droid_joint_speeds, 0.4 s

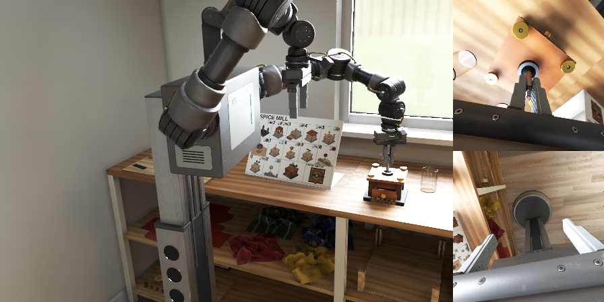R joints 141 7 -89 119 -66 47 -147, 316 -20 467, 0 0 -100, 0 -100 0, 110. L joints 102 49 -123 82 -68 11 -130, 552 463 151, 0 0 -100, -95 -30 0, 10. Torso joints 830. Base. Camera 595 -1172 755, -39 86 -33, 92 39 -6

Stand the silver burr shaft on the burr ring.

[0.00, 0.00, 0.00, 0.00, 0.00, 0.00, 0.00, 0.00, -0.02, 0.00, 0.00, -0.02, 0.01, 0.00, -0.01, 1.00, 0.000, 0.000, 0.000, 0.000]
